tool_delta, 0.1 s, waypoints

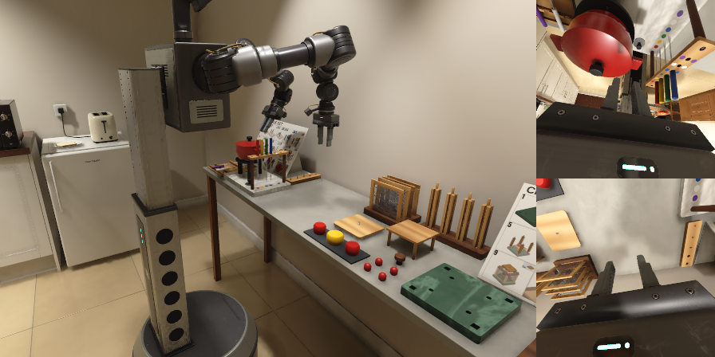R 238 315 1346, 1 100 0, -57 1 82, 40. L -23 311 1614, -47 80 -36, 58 -2 -81, 21. Base. Camera 587, 0 33 94, 100 0 0

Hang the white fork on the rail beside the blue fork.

R500500499499499501500 L500400509502533501500 B500500500
